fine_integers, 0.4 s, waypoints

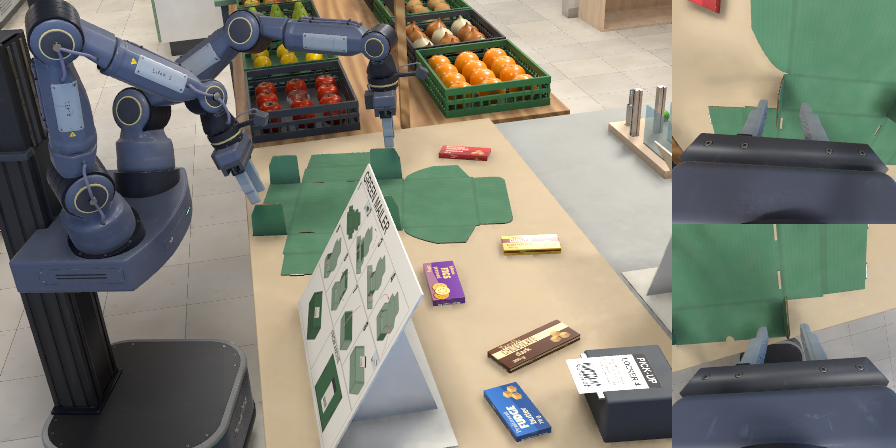R 398 -128 106, 33 1 -94, 2 -100 0, 44. L 662 128 109, 4 0 -100, 2 -100 0, 44. Base. Camera 797 -1678 859, -13 87 -47, 99 11 -9
39812,-12760,10555,-30950,-379,-5236,4385,66155,12841,10877,-31391,-390,-612,4408,0,0,0

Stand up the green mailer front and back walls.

38687,-12771,10385,-30972,-386,-5256,4385,66244,12834,10812,-31392,-389,-617,4408,-3,-4,-9
